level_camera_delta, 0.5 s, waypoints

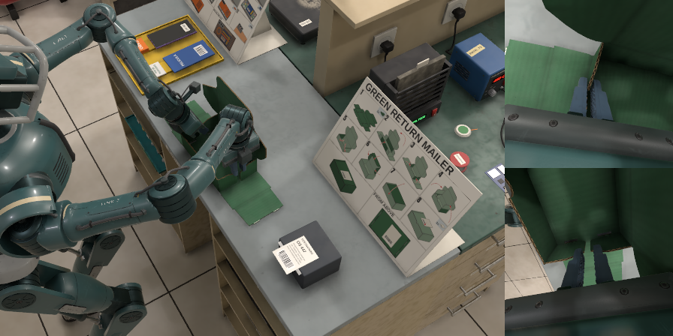R -55 1353 959, 1 100 0, 82 -1 57, 16. L -163 1385 1125, 41 86 29, 57 0 -82, 8. Base. Camera 2278, -1 82 58, 100 1 0

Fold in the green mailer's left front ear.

R500510499500500501503 L501513500500500500493 B500500500
